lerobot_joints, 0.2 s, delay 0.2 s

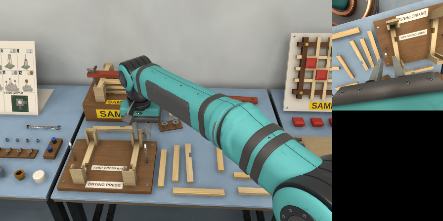R joints -29 -9 110 0 78 37, 502 247 147, 1 0 -100, 14 99 0, 27. Camera -200 213 802, 78 -5 -63, -8 -100 -2
{"j1.pos": -29.3, "j2.pos": -8.7, "j3.pos": 109.9, "j4.pos": 0.0, "j5.pos": 78.3, "j6.pos": 37.4, "grip.pos": 25}

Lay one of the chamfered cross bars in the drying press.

{"j1.pos": -27.1, "j2.pos": -14.5, "j3.pos": 122.9, "j4.pos": 0.0, "j5.pos": 71.3, "j6.pos": 35.3, "grip.pos": 25}
